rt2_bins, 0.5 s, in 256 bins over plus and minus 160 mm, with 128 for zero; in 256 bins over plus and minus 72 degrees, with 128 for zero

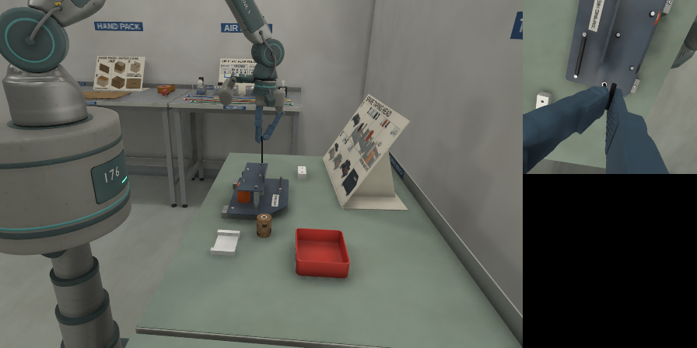R 486 287 1024, -6 0 -100, -100 -5 6, 4. Base. Camera 615 -716 1324, -12 92 -38, 99 13 1

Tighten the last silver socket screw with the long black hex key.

0 126 129 128 128 128 92 255 128 128 128
